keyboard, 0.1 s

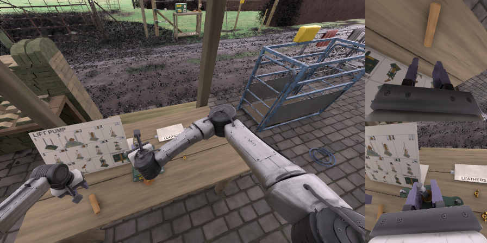R -210 518 314, -51 47 72, 82 0 58, 22. L -470 636 168, 0 100 0, -74 0 -68, 34. Base. Camera 1520, 0 74 67, 100 0 0

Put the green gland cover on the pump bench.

R> r10 x22
